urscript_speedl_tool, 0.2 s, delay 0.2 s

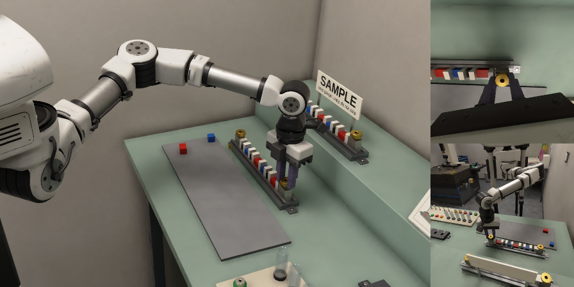R 182 683 955, 1 100 0, 59 0 -81, 27. Base. Camera 751, 1 52 85, 100 -1 0

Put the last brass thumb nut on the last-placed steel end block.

speedl(in_tool([-0.001, -0.001, -0.004, 0.02, 0.01, 2.08]), a=5)
rq_move(216)
set_base([0.000, 0.000, 0.00])
